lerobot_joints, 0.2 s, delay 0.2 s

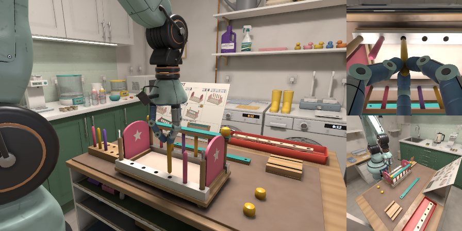R joints 9 -4 131 1 48 -70, 312 -48 174, 0 0 -100, 50 86 0, 7, tips 0 -10 146, 10 6 147, -12 6 147. Torso joints 307. Base. Camera -90 -329 354, 81 54 -24, 55 -84 -1
{"j1.pos": 9.0, "j2.pos": -4.2, "j3.pos": 130.8, "j4.pos": 1.4, "j5.pos": 47.7, "j6.pos": -69.8, "grip.pos": 5, "thumb_x.pos": 0.0, "thumb_y.pos": -10.4, "thumb_z.pos": 146.3, "index_x.pos": 9.8, "index_y.pos": 5.9, "index_z.pos": 146.9, "middle_x.pos": -11.6, "middle_y.pos": 6.1, "middle_z.pos": 146.6, "t1.pos": 306.8, "forward.pos": 0.0, "left.pos": 0.0, "turn_left.pos": 0.0}

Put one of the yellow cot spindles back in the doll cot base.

{"j1.pos": 10.1, "j2.pos": -2.8, "j3.pos": 133.9, "j4.pos": 2.8, "j5.pos": 42.0, "j6.pos": -72.0, "grip.pos": 0, "thumb_x.pos": 0.0, "thumb_y.pos": -5.4, "thumb_z.pos": 144.3, "index_x.pos": 0.1, "index_y.pos": 1.5, "index_z.pos": 141.9, "middle_x.pos": -2.0, "middle_y.pos": 1.9, "middle_z.pos": 141.8, "t1.pos": 306.8, "forward.pos": 0.0, "left.pos": 0.0, "turn_left.pos": 0.0}
